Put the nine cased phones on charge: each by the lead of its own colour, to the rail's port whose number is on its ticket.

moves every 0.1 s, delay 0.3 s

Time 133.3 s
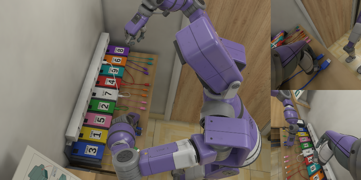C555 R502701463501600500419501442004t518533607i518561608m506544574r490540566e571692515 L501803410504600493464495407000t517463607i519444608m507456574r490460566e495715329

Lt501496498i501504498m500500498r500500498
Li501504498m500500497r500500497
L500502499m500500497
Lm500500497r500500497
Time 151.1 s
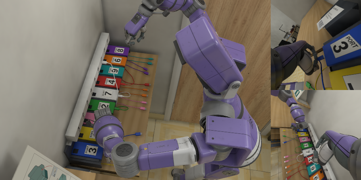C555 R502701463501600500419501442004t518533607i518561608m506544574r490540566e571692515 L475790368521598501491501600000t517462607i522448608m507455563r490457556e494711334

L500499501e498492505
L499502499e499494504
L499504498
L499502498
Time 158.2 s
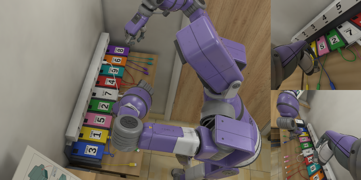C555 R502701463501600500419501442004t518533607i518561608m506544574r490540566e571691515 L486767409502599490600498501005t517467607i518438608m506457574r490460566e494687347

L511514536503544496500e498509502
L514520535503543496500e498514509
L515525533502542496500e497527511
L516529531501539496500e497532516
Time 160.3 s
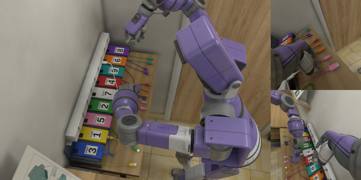C555 R502701463501600500419501442004t518533607i518561608m506544574r490540566e571691515 L504796451504600493478494403005t517467607i518438608m506457574r490460566e497716364

L505511498e501503503
L503509499e501502503
L503505500
L504503500
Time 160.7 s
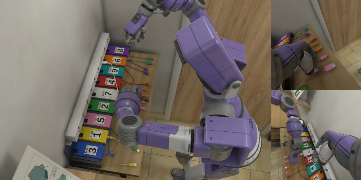C555 R502701463501600500418501442004t518533607i518561608m506544574r490540566e571691515 L506800450503600494479495402005t517467607i518438608m506457574r490460566e497717364

L504501499e500505498
L502501499e500508496
Le500507497
hold
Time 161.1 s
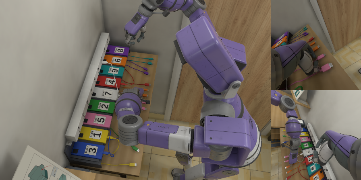C555 R502701463501600500418501442004t518533607i518561608m506544574r490540566e571691515 L508803450504600494479495402005t517467607i518438608m506457574r490460566e497718365

hold
Lt500499500i500503500
Lt500496500i500505500
hold
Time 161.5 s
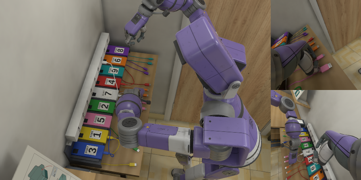C555 R502701463501600500418501442004t518533607i518561608m506544574r490540566e571692515 L508803449504600494479495402004t517467607i518439608m506457574r490460566e497720363

Li501505500
Lt500498500i501505500
Li501505500
L500501500t500498500i500504500
Lt500501499i500501499
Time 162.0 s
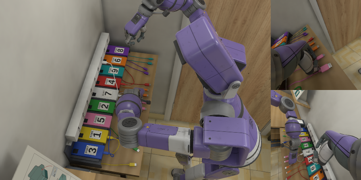C555 R502701463501600500419501442004t518533607i518561608m506544574r490540566e571692515 L508803449504600494479495402000t517463607i519444608m506457574r490460566e497720363

Lt501496497i501505497m500500499r500500499
L500502500m500500497r500500497
hold
Lm500500497r500500497
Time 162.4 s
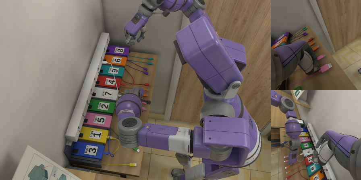C555 R502701463501600500419501442004t518533607i518561608m506544574r490540566e571692515 L508803449504600494479495402000t517463607i519447608m506457574r490460566e497720363

Lm500500497r500499498
L500502499r500499498
hold
hold
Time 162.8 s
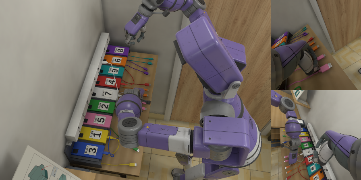C555 R502701463501600500419501442004t518533607i518561608m506544574r490540566e571692515 L508803449504600494479495402000t518463606i520448607m506456569r490459562e497720363

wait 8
L500500500
L501499499
L501495499
L499490499
L497483499500497500500t500495498i500505498m500500498r500499499
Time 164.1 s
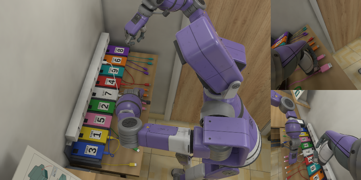C555 R502701463501600500419501442004t518533607i518561608m506544574r490540566e571692515 L509803449504600494479495402000t518463606i520448607m506456569r490459561e497720363

L495478497500492500500
L492474493500485500500t501494497i501506497m500500497r500499498e494481485
L487472489500479499500t501493496i501507496r500499497e494483479
L483469486500473500500t501492496m500499498e495483476
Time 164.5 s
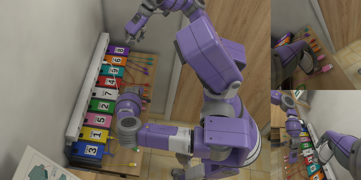C555 R502701463501600500419501442004t518533607i518561608m506544574r490540566e571692515 L508798449504600494482495402000t517463606i519448608m506456568r490458560e496717362

L481469484500469500500e496485476
L481470484500468500500m500499498r500500498e498489478
L481473484500468499500e499491482
L481478484500468500500e499493487
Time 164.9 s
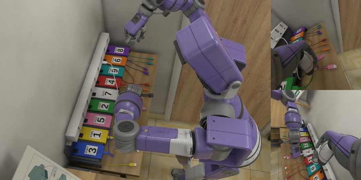C555 R502701463501600500419501442004t518533607i518561608m506544574r490540566e571692515 L502785444505600496516495401000t517463606i519448608m506456565r490457557e494709354

L483486484500468500500e499498492
L483491484500467500500e500500496
L485496483500467500500e501502499
L489499482500467500500e500504502
